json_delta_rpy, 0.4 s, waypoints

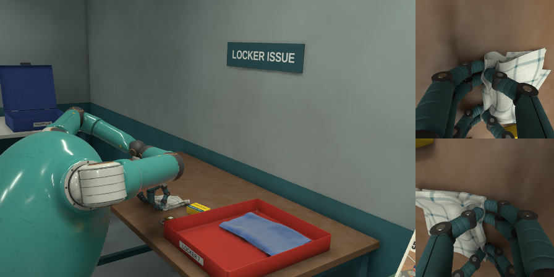R 474 221 816, 23 3 -97, -97 -11 -23, 0, tips 0 -9 145, 12 6 144, -12 4 146. L 467 312 818, 23 3 -97, 97 10 23, 0, tips 0 7 144, 12 -8 146, -12 -7 147. Base. Camera -257 -1168 1472, 55 80 -23, 83 -56 3

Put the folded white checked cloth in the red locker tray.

{"right": {"position": {"x": 6.9, "y": -7.4, "z": 52.1}, "rotation": {"roll": 0.0, "pitch": -1.6, "yaw": -2.0}, "thumb": {"thumb_x": 0.0, "thumb_y": 28.7, "thumb_z": -18.4}, "index": {"index_x": 0.0, "index_y": -17.7, "index_z": -9.2}, "middle": {"middle_x": 0.0, "middle_y": -23.3, "middle_z": -13.8}}, "left": {"position": {"x": 8.2, "y": -5.0, "z": 50.0}, "rotation": {"roll": 0.0, "pitch": -1.6, "yaw": -1.5}, "thumb": {"thumb_x": 0.0, "thumb_y": -28.9, "thumb_z": -19.1}, "index": {"index_x": 0.0, "index_y": 24.0, "index_z": -12.8}, "middle": {"middle_x": 0.0, "middle_y": 23.9, "middle_z": -13.8}}}
